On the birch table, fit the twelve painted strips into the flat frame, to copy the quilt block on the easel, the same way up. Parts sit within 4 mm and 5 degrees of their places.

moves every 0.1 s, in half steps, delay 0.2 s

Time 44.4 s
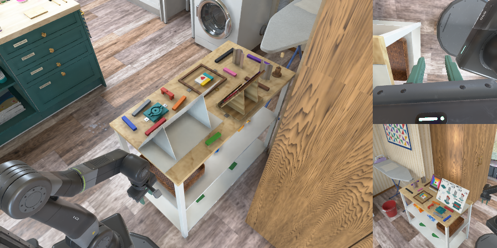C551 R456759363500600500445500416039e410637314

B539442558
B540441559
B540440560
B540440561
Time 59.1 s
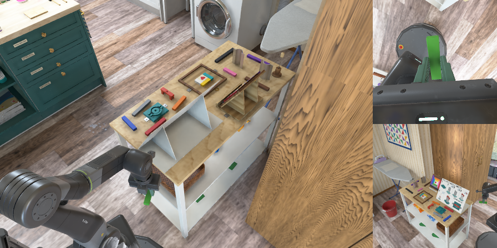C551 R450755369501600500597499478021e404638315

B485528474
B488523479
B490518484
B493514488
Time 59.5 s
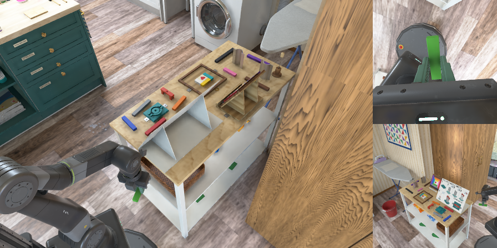C551 R442755372501600500595499470021e391638322

B496509493
B498504497
B498502497
B497506495
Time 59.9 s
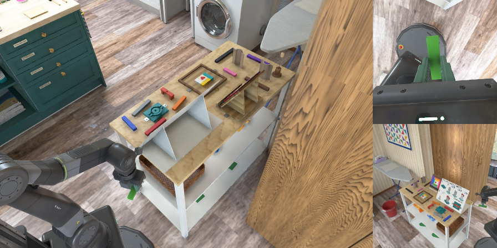C551 R439755374500600499595499467021e387638324

B494512491
B492517487
B490522483
B487527480
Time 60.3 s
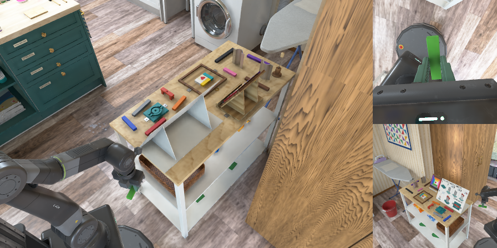C551 R436755375500600500594500465021e383638327

B485531476
B484535473
B482540470
B480544467
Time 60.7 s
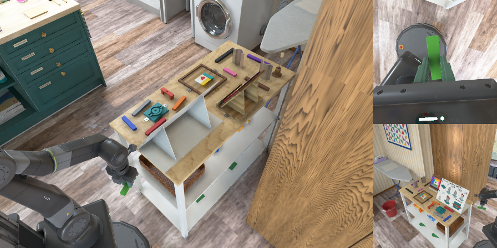C551 R428755380500600500591500458021e372638336

B479547463
B477551461
B476554459
B475557457
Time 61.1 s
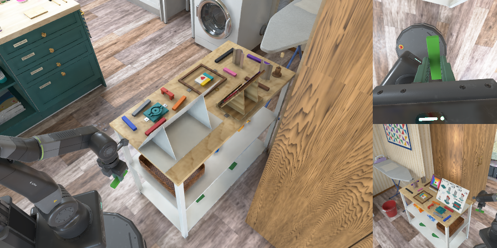C551 R417755389500600500586500448021e356638352

B474559455
B473562453
B472564451
B471565450
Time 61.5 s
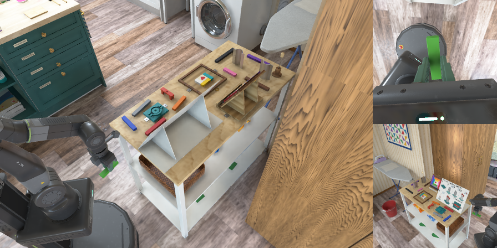C551 R404755402500600500578500437021e338638374

B471566450
B471566450
B471567449
B471567449
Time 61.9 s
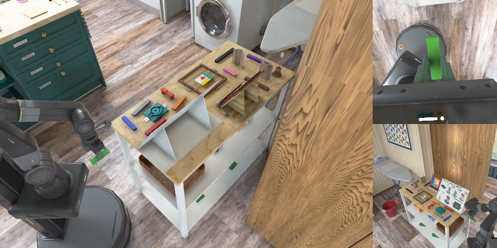C551 R393755417500600500569500427021e323638401

B471567449
B471565450
B472564451
B473563452
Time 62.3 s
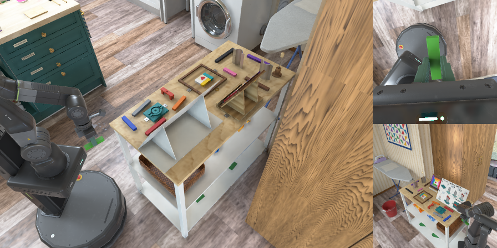C551 R383755436500600499556499417021e311638431

B473561454
B474558456
B475556457
B477553459
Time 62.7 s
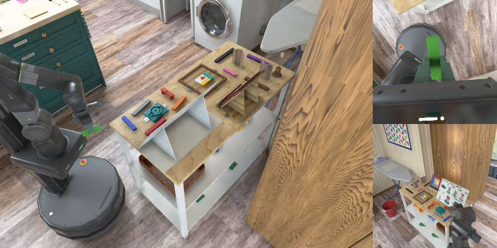C551 R376755456500600499542499409021e305638459

B478549462
B479545465
B481542468
B483538471
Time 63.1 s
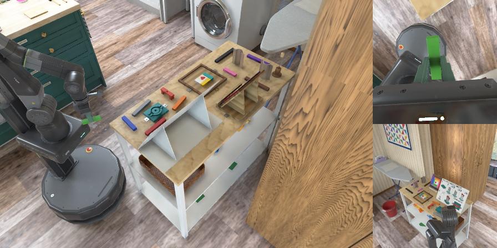C551 R373755472500600499531499405021e303638483

B484534475
B486529478
B488524481
B491519485
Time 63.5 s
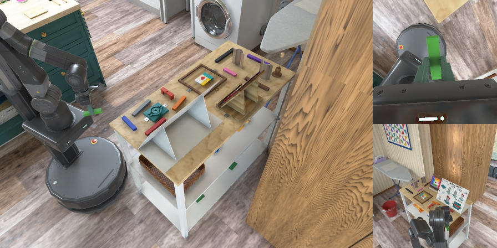C551 R372755482500600499524499403021e303638500

B493515489
B495510492
B498505496
B500503499
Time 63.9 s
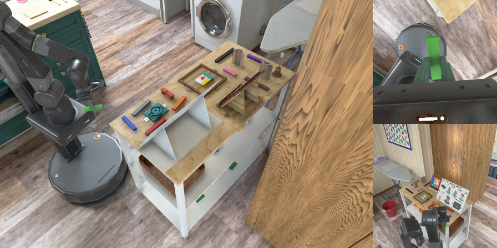C551 R372755488500600499520499402021e304638507

B501507499
B502514498
B503522496
B504529495
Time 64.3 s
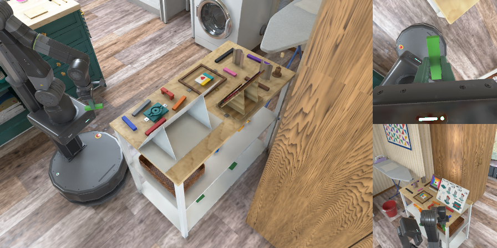C551 R373755489500600500519500402021e306638510

B505536495
B506541494
B507547493
B508552492
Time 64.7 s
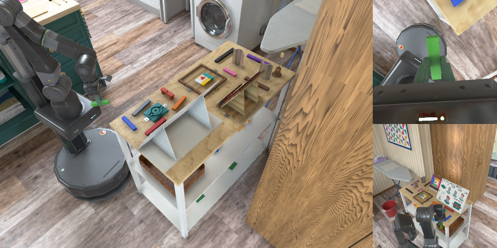C551 R382755498500600500518500402021e316638521

B509557491
B509561490
B509564490
B510566490
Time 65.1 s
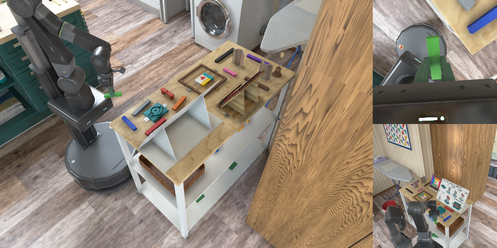C551 R398755514500600500515500401021e333638539

B511568489
B511570489
B510570489
B510570489
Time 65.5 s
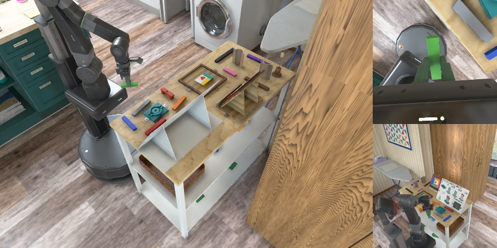C551 R418755533500600499512499401021e355638561

B510568489
B510566490
B510564490
B509561490
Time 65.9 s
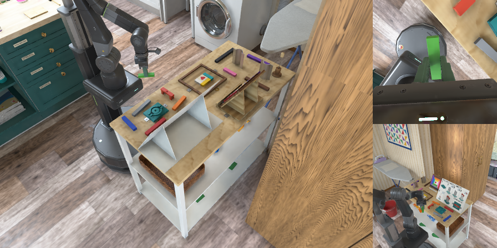C551 R442755554500600499508499400021e377638581

B508557491
B508552492
B507546493
B506541494
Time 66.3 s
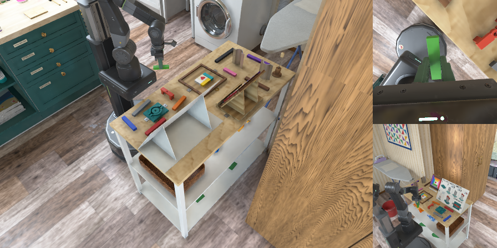C551 R459755568500600499506499400021e396638598

B505535494
B504528495
B503521497
B502515498
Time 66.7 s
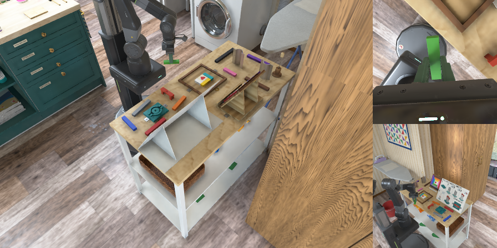C551 R472755577500600499504499400021e408638608

B501508499
hold
hold
hold
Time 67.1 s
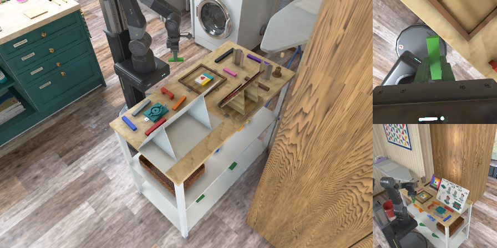C551 R476755581500600499503499400021e411638611

hold
R503500499
R510502495500492500500
R524506489500484500500
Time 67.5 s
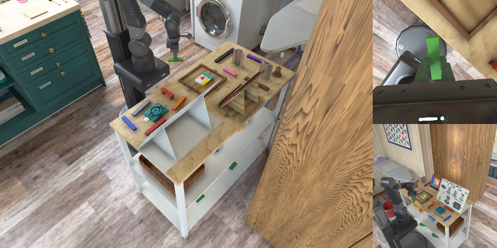C551 R476755580500600499503499400021e411638611

R539510480500474500500
R552512474500464500500
R568516467500460500500
R578518462500458500500
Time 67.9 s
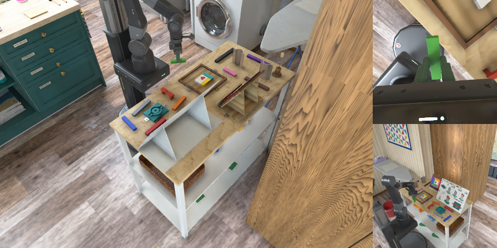C551 R484757576500600500523500403021e423637609

R580520460500458500500
R573522463498458499500
R560526469499458497500
R546528477501460498500
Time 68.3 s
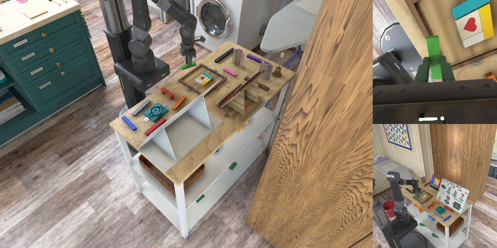C551 R499761569499600500549500413021e443640602

R526526486500470500500
R511522493498482499500
R503512499498490499500
hold
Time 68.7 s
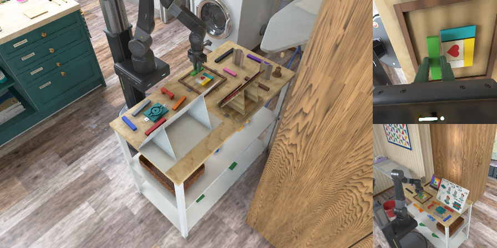C551 R508767564499600500570500429021e453642599

hold
hold
hold
hold
R496498500
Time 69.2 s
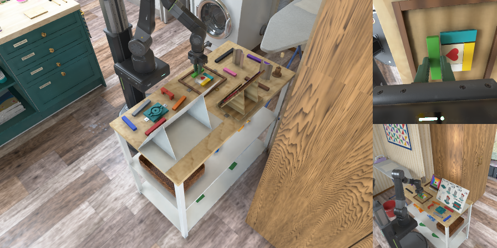C551 R508768565500600499572500431021e454643599

hold
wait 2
R500506500
R500512500
R500514500
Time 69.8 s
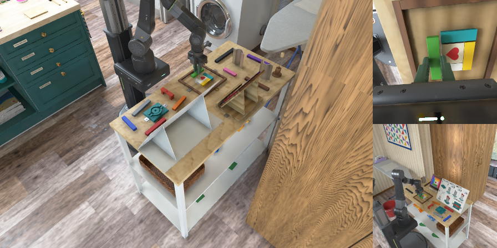C551 R507768564500600499572500431021e454643599

R500514500
R501512498
R502510497
R501506498
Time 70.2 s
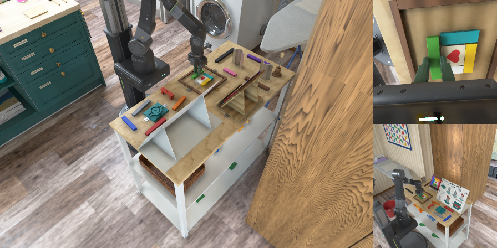C551 R508772564499600499572500431021e457644598

R501502498
R498500499
hold
hold
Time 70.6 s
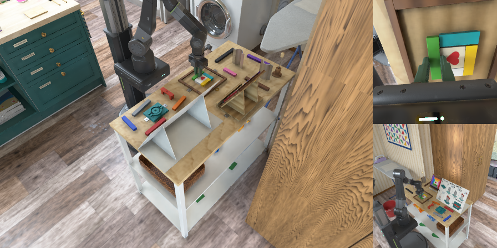C551 R508773564500600499572500431021e458644597

hold
R500500500500502500517
hold
hold
hold
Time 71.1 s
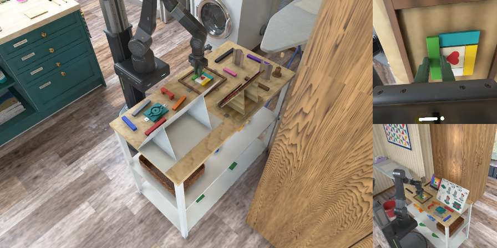C551 R508773564499600499571500430021e458644597

hold
hold
hold
hold
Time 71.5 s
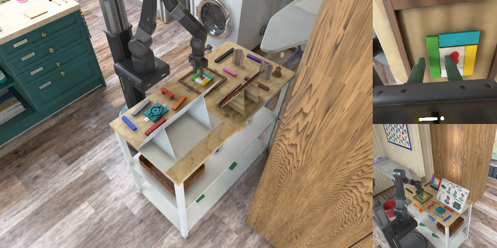C551 R508773564499600499571500430038e458644597

R499486502500498500500
R503474502500496500500
R514470504500484500500
R529472507500470500500
R546478510500456500500
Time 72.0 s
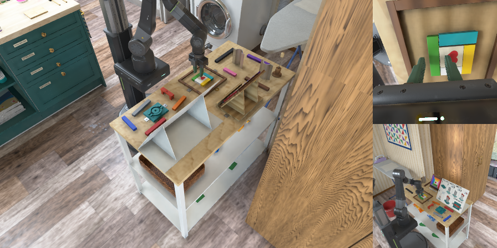C551 R509769564499600499574500432038e456643598

R559484511500446500500
R570490513500444500500
R576492515501444498500
R579496517503442499500
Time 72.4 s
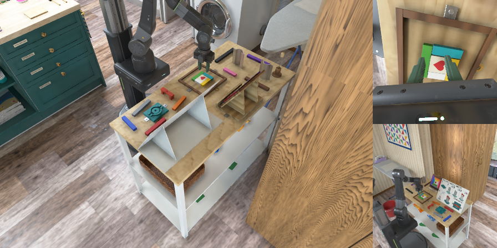C551 R521765566500600499593500462038e461645599

R579496517500442500500
R576496515500442500500
R570496513500444500500
R561498512501444498500
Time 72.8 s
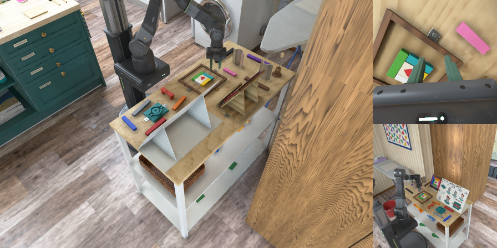C551 R538764570499600499600501506038e472650600

R555500511501442498500
R544502509501444498500
R535506508500448500500
R523508505500458500500
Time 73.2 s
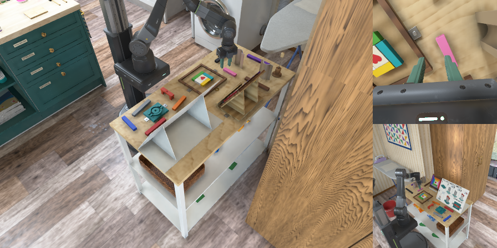C551 R552764572499600500588501548038e480655600

R512510503501472498500
hold
R498500499
R498498499500500500500
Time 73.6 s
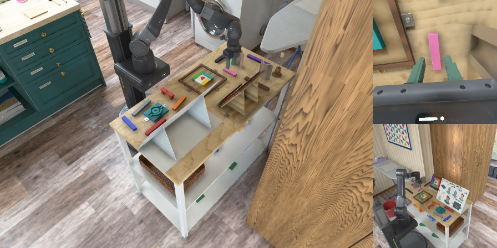C551 R557766573500600500572500570038e484657600

hold
R497500501
R497510501
R497522501
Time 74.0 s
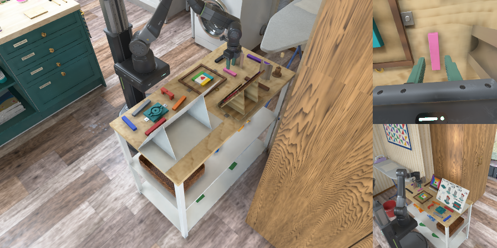C551 R557767573499600500571501570038e484658600

R497530498
R497532498
R497526501
R497516501
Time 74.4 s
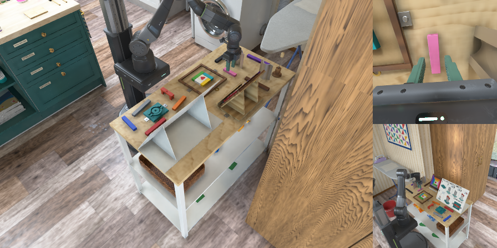C551 R557773573499600500571501570038e487660600

R497506501
hold
hold
R498498499498500499478
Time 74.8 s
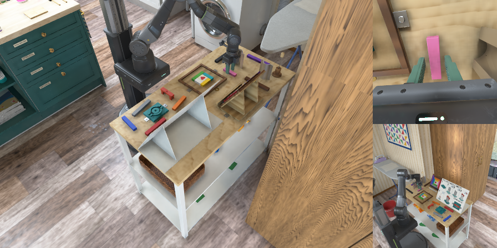C551 R557775573499600500571501570038e488661600

hold
hold
hold
hold
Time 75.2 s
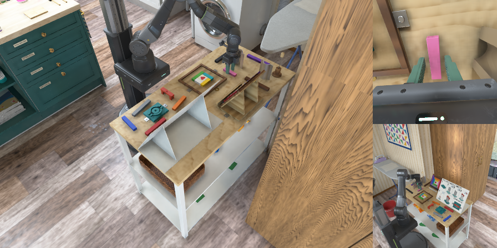C551 R557775573500600499571501570027e488661600

hold
R497496501
R497486501500500500494
R496474500
R490460496
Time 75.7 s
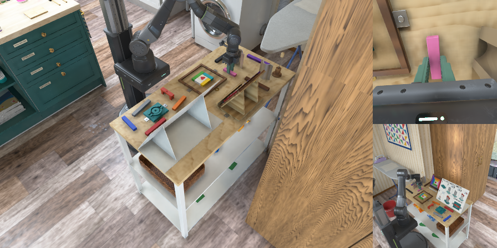C551 R557775573500600499571501570021e487660600

R479452492
R458454480
R435464468
R419478460502498501500
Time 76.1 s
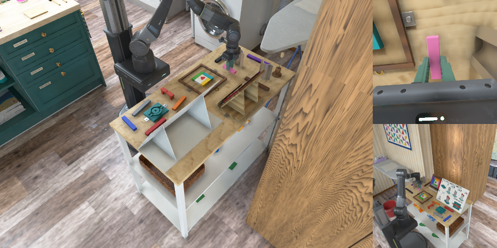C551 R554766572500600499571501570021e480655599

R411490458
R407496456
R407498456
R409498457500498500500
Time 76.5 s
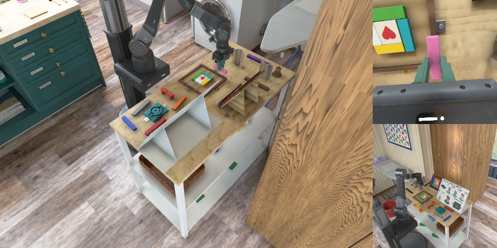C551 R536763563500600500571500571021e468649596

R411498458
R417500459
R428504464
R442512472
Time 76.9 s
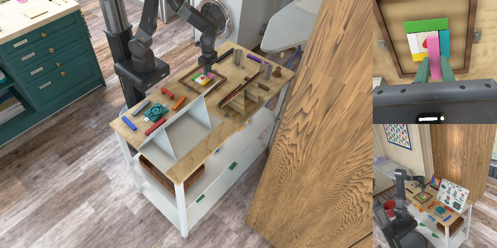C551 R515763552500600500570500571021e457644594

R453516480497498501500
R471520486
R485520493
R494512498
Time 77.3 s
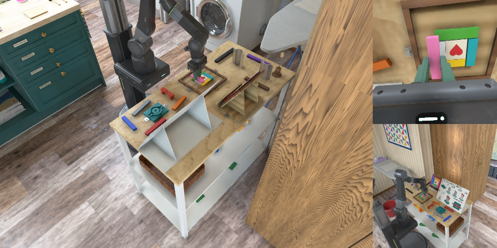C551 R505765547500600499570500572021e454644592

hold
hold
R500506500
R502512501
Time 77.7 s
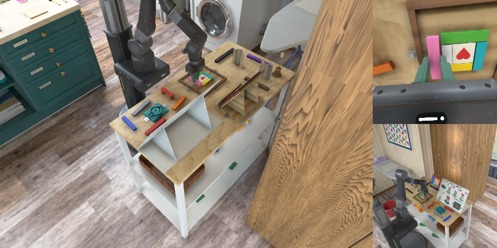C551 R504768547500600499570501572021e455644591

R502516501
R501514503
R501512503
R501508503
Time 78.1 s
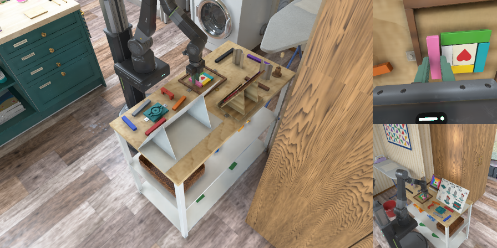C551 R504771547500600499570501572021e458645590

R501506503
R501504503
R501502503
hold
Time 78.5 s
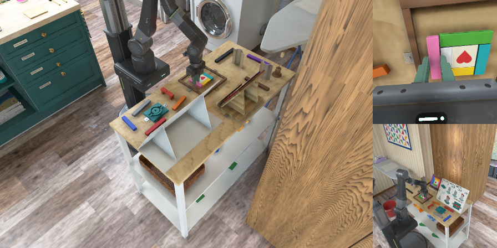C551 R505773547500600499570501572021e459646590

hold
hold
R497498501500500500517
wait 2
R500500500
hold
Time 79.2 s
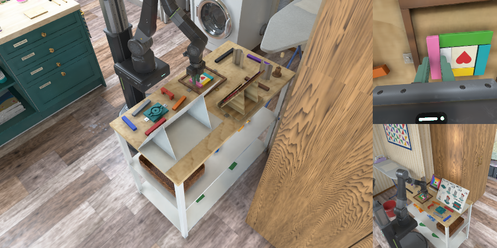C551 R505773548500600499570501572031e459646590

hold
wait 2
R497488501
R495476497500502500500
R489470488501512498500
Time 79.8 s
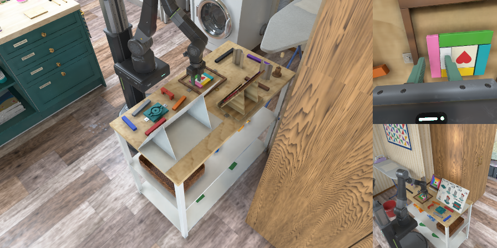C551 R505773548499600499570501572038e458645590

R483472478501524498500
R476476463500536500500
R467482451500546500500
R459488441500552500500
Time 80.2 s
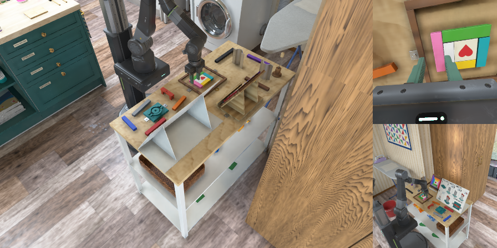C551 R502767544500600500578500562038e454644590

R456492434500554500500
R456494432499552502500
R453494432499552502500
R454496435500552500500
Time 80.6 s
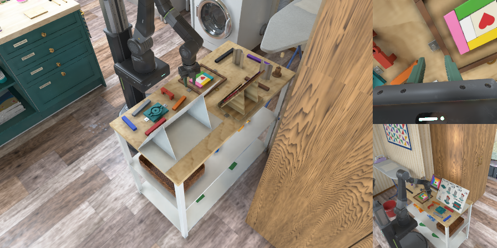C551 R493764528500600500597500522038e451644584

R458496440500552500500
R463498446497552501500
R468500454497552501500
R472502461499550502500
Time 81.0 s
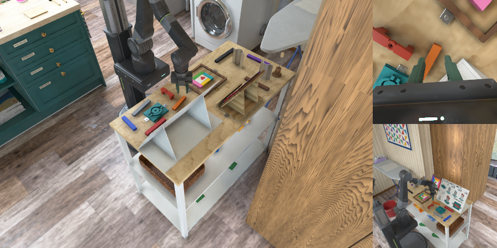C551 R484764516500600500599500487038e449646577

R477504469500548500500
R485508479500536500500
R491510487500522500500
R497508498499510502500
